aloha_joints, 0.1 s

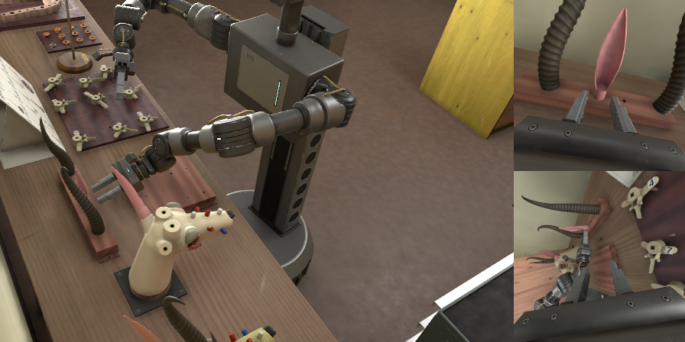R joints 93 85 -91 131 -32 5 -11, 480 -301 180, 54 67 -50, -18 -49 -85, 37. L joints 96 -4 -126 82 -32 -57 -24, 716 -42 69, 92 -17 -34, -18 -98 0, 40. Torso joints 648. Base. Camera 1165 901 1162, -56 -46 -68, -72 68 13
[1.682, -0.066, -2.193, 1.439, -0.567, -0.987, -0.411, 0.37, 1.630, 1.476, -1.588, 2.283, -0.556, 0.090, -0.187, 0.33, 0.648, 0.000, 0.000, 0.000]

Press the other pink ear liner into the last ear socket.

[1.673, -0.086, -2.221, 1.370, -0.518, -0.943, -0.439, 0.37, 1.629, 1.476, -1.588, 2.281, -0.555, 0.091, -0.188, 0.33, 0.648, 0.000, 0.000, 0.000]
